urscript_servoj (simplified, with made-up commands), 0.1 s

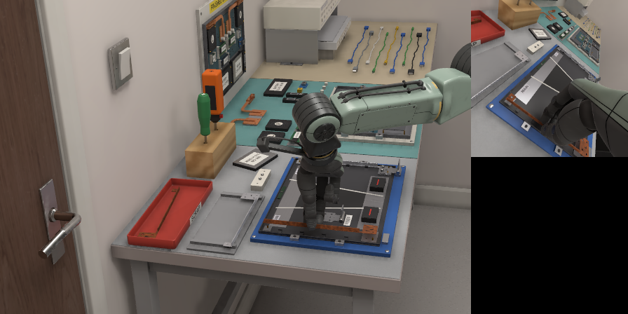R joints -11 22 69 -22 -105 120, 591 19 38, 7 18 -98, -37 -91 -19, 0, tips 20 48 148, 30 64 150, 8 64 150, -13 49 72. Torso joints 827. Base. Camera 883 1237 753, -11 -90 -42, -99 14 -5
servoj([-0.1833, 0.3912, 1.1960, -0.3893, -1.8272, 2.0900])
rq_move(255)
set_thumb([0.020, 0.048, 0.148])
set_index([0.030, 0.064, 0.150])
set_middle([0.008, 0.064, 0.150])
set_ring([-0.013, 0.049, 0.072])
set_torso([0.827])
set_base([0.000, 0.000, 0.0000])

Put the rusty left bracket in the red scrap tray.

servoj([-0.1835, 0.3904, 1.2074, -0.3904, -1.8369, 2.0861])
set_thumb([0.021, 0.058, 0.146])
set_index([0.029, 0.059, 0.148])
set_middle([0.007, 0.059, 0.147])
set_ring([-0.013, 0.050, 0.069])
set_base([0.000, 0.000, -0.0003])
